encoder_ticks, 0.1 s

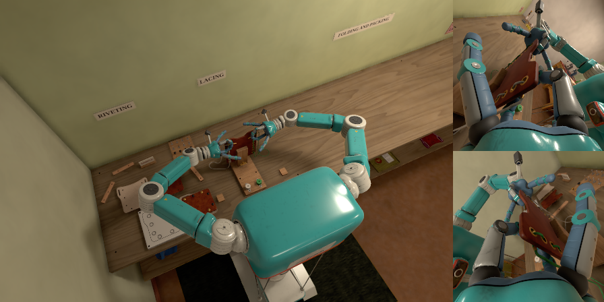R joints 60 54 -63 99 -21 35 -85, 466 -45 246, 0 99 -14, 0 -14 -99, 0, tips 0 -6 112, 86 0 116, 0 7 112, -86 0 116. L joints 79 59 -91 99 17 36 -116, 466 54 246, 0 -99 -14, 0 -14 99, 0, tips 0 7 111, 85 0 117, 0 -6 111, -85 0 117. Torso joints 521. Base. Camera -244 330 1379, 51 -17 -84, -40 -92 -5
2730,2662,1328,3169,1804,2448,1077,0,0,-6,112,86,0,116,0,7,112,-86,0,116,2944,2716,1011,3172,2243,2454,723,0,0,7,111,85,0,117,0,-6,111,-85,0,117,521,0,0,2048

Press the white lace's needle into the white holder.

2730,2662,1328,3169,1804,2448,1077,0,0,-2,109,86,0,116,0,1,107,-87,0,116,2944,2716,1011,3172,2243,2454,723,0,0,5,109,86,0,116,0,-1,108,-85,0,116,521,0,0,2048
